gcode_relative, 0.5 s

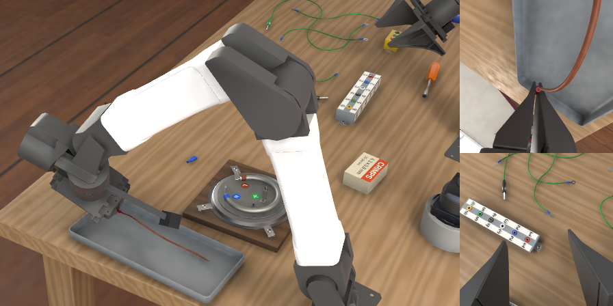R 318 -374 118, 53 46 -71, 72 -69 9, 75. L 441 329 30, 46 -46 -76, 2 86 -51, 4. Camera -190 973 796, 44 -68 -59, -81 -58 6

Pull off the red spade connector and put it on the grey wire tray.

T2 G91 G1 X2.5 Y0.9 Z-2.3 A0.2 B-0.4 C0.0 S18.6
